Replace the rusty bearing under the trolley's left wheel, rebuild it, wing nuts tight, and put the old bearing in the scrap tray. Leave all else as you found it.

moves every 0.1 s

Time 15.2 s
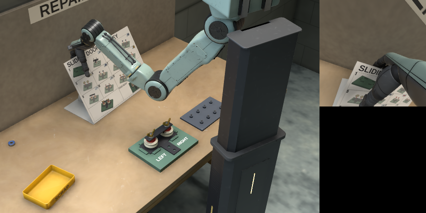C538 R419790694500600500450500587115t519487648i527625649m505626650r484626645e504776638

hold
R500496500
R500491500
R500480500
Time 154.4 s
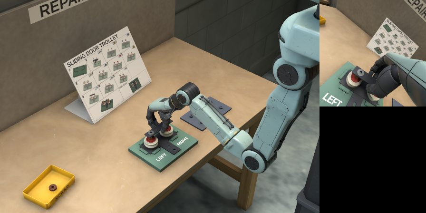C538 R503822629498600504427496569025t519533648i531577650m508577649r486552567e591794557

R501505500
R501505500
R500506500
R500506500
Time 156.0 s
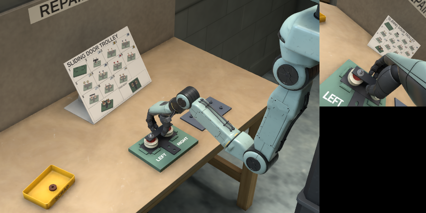C538 R504826629498600504427496569032t519529648i531580650m508581650r486552567e592794556

R500497500t500496500r500496508
R500492500t500499500r500497508
R500485500r500499507
R500481500r500500505
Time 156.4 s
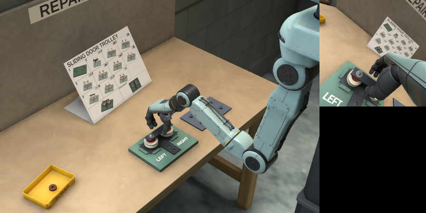C538 R504822629498600504427496569041t519526648i531586650m508586650r486548576e591794556

R500484500
R500490500
R500494500
hold
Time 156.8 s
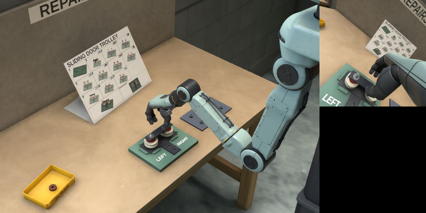C538 R504817629498600504427496569041t519526648i531586650m508586650r486549579e590793558

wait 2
Rt500499501i499502501m500499500
Rt500491502i498512502m499490496
Rt500478502i495521502m498471473
Rt500468499i493528499m499470455
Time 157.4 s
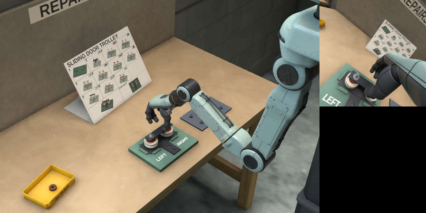C538 R504817629498600504427496569049t519516650i529598652m507572642r486549579e590793558

Rt501474498i493523498m501481454
Rt501482497i494516497m501494471
Ri496509497m501497488
Rt500496499m500499493
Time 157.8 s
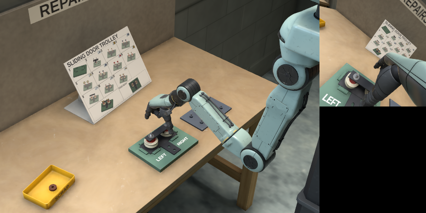C538 R504817629498600504427496569079t520489648i521622649m508553596r486549579e590793558

Ri499503499m500500495
hold
R502499502t500503501i500497500
R506498507t500507501i500491501
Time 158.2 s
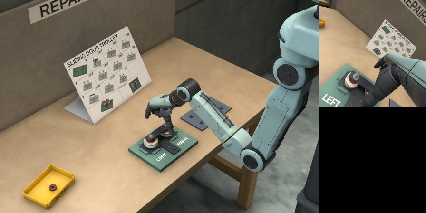C538 R504817629498600504427496569081t520487648i520623649m508552590r486549579e590793558

R510498512500499500500t500510501i500490501
R514499516499498499500t500510500i500491500
R516500518499498499500t500510500i500491500
R516500519t500510500i500490500
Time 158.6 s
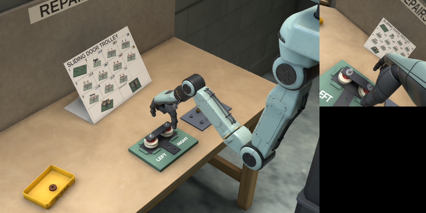C538 R509816635499600503426497567063t520499649i520610650m508552590r486549579e590793560

R516500518500498500500t500511500i500489500
R516500518500498500500t500511500i500489500
R517500519500498500500t500511500i500489500
R517500519t500510500i500489500
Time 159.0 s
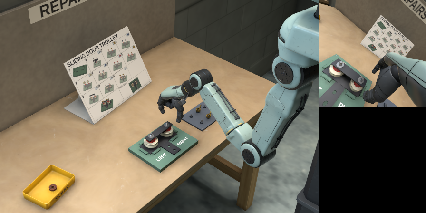C538 R516817643499600502424497565043t520512649i520597650m508552590r486549579e591793563

R516502518500498499500t500510500i500489500
R515503518t500510500i500494500
R516503519500498500500t500510500i500495500
R516504518499498500500t500499500
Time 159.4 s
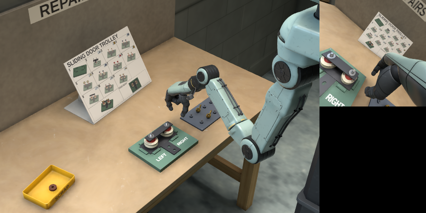C538 R524818652499600502422498562024t520526649i520586650m508552590r486549579e591792567

R516505518t500503499i501491499m500500498r500500499
R516506518500499499500t500501500i500497500m500501500r500500501
R516507517500498499500t500505500
R515507517500498500500t500499500m500500501r500500501
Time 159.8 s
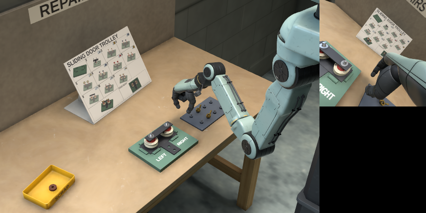C538 R531820660500600501420499560020t520528649i520581650m508553589r486548580e592791571

R515507518500498500500t500504499i500495499m500500499r500500499
R516507518t500502500i499500500m500500501r500500499
R516507518500499500500i500501500m500500501
R515507518500498500500m500500501r500500501
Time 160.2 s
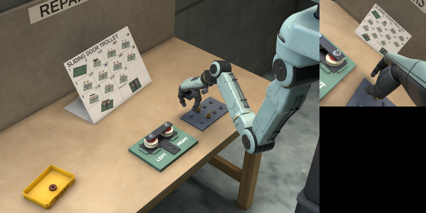C538 R537823667500600501419499559016t520530648i520580650m508552589r486549579e593790576

R515507518500498499500i500501500
R515508517500498499500
R515508517500498500500
R516508517
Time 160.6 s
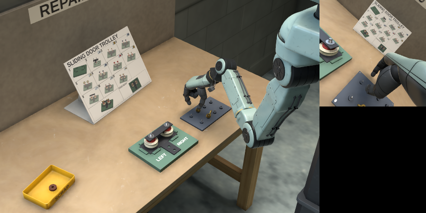C538 R544827674500600500417500556017t520530649i520581650m508552590r486549580e594788581

R514511516500499500500
R511519512
R507522508500499499500
R503521503
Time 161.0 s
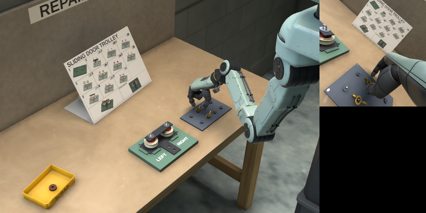C538 R550835681500600499416501554017t520530649i520581650m508552590r486549580e595787585

R500515500501500500500
R500508499
hold
hold
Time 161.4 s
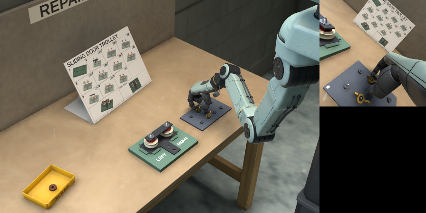C538 R550839681500600500416500554017t520530649i520581650m508552590r486549580e595787585

Rt499502500i500498500
Rt499505500i500495500
hold
Rt500505500i500495500
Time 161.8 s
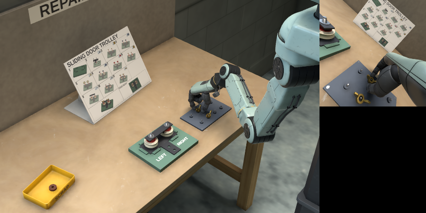C538 R550839681500600500416500554011t519534649i520578650m508552590r486549580e595787585

Rt500504500i500495500
Rt500504500i501495500
Rt500504500i501494500
Rt500502499i500497499
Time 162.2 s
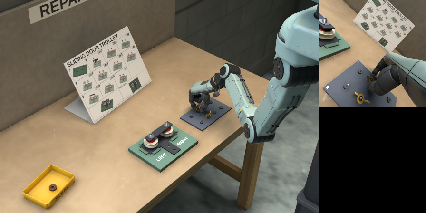C538 R550839681500600500416500554006t519538649i521574651m508552590r486549580e595787585

Rt501506498i501493498m500500498r500500498
Rt501511497i502488496m500499496r500500496
R500498500t501512497i502487496
R500493499t501512497i502487496m500500496r500500496
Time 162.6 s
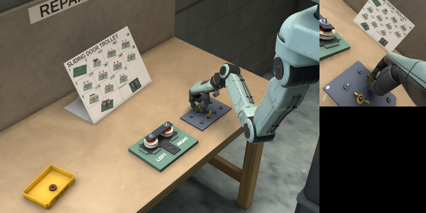C538 R550838681500600500416500554004t520539648i521573650m508552586r486549576e595787585

R499486499m500500496r500500497
R495477494500499500500i502487496m500500496r500500497
R489470488500497500500m500500496r500501497
R479474476499494500500
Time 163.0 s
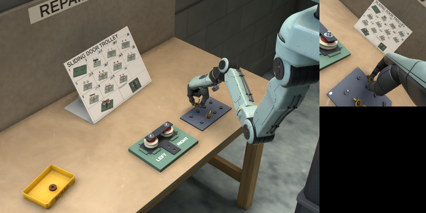C538 R547829678500600501415500552004t520539648i521572650m508552582r486549573e595787584

R470481466499492500500t501513496m500500496r500501497
R465484461500491500500
R465484460500490500500m500500497r500501497
R465485460499490500500
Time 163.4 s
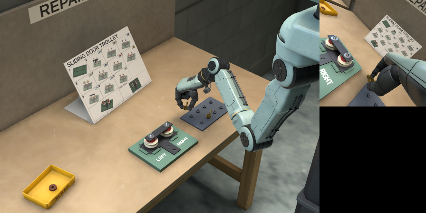C538 R531820660501600501408500539004t519539648i521572650m508552578r486550569e592789577

R465486460499490500500t501512497m500501498r500501498
R464488460499490500500
R464491459499490500500
R464493459499490501500
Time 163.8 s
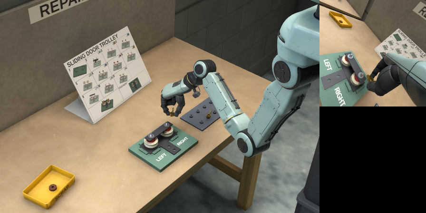C538 R518816645501600501404501527005t519539649i521572650m508553576r486551568e588790572

R464495459499491501500
R464496459499490500500
R465497460499490501500
R470502467499492501500
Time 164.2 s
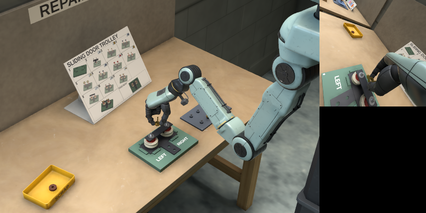C538 R500814625501600501401501511005t519539649i521572650m508553576r486551568e584791569

R478509475499494501500
R488512487
R496512496
R500508500
